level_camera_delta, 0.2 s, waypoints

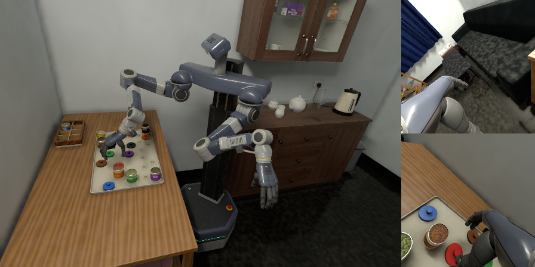R -374 721 944, -3 100 -1, -92 -3 -39, 65, tips 15 7 125, 24 87 126, 6 87 126, -10 40 66, -21 39 60. L 298 671 685, 0 100 0, -18 0 98, 96, tips 15 12 123, 21 -106 124, 4 -106 125, -13 -107 122, -28 -104 102. Base. Camera 817, 4 50 86, 100 -9 0

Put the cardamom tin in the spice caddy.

R542501466501495499501t500500500i500500500m500500500r500500500l500500500 L500500500500500500500 B500500500
